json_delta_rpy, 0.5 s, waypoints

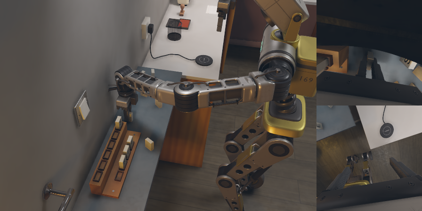R 300 -220 281, 0 0 -100, 0 -100 0, 110. L 587 250 41, 0 0 -100, 4 -100 0, 14. Camera 171 1117 983, 22 -70 -68, -95 -31 1

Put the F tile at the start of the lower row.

{"right": {"position": {"x": -0.3, "y": 0.2, "z": 0.1}}, "left": {"position": {"x": -23.9, "y": 45.0, "z": 83.7}, "rotation": {"roll": 0.1, "pitch": -0.3, "yaw": 10.5}, "grip": 0.07}}
